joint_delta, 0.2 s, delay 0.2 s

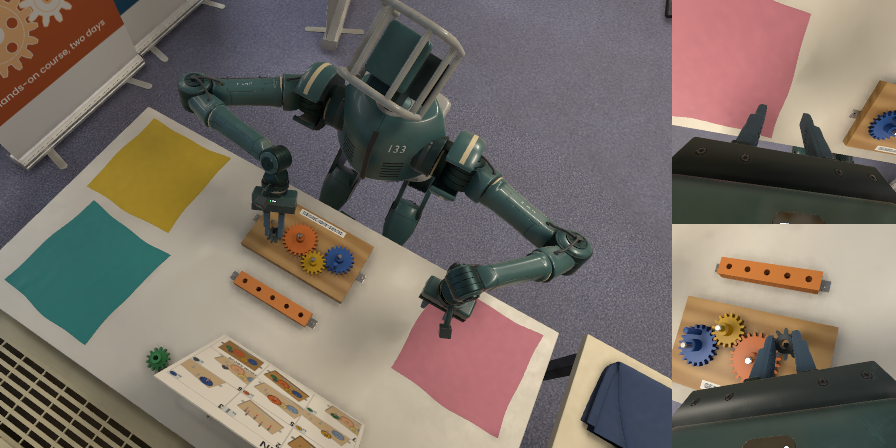R joints 100 54 -91 136 -110 73 61, 408 -128 897, 49 23 -84, 43 -90 0, 23. L joints 113 71 -94 113 -76 103 43, 388 333 945, 1 0 -100, 1 -100 0, 48. Torso joints 259. Base. Camera 763 208 1955, -39 -17 -90, -51 86 6

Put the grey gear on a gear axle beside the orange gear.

R496503498506495500504477 B500500500
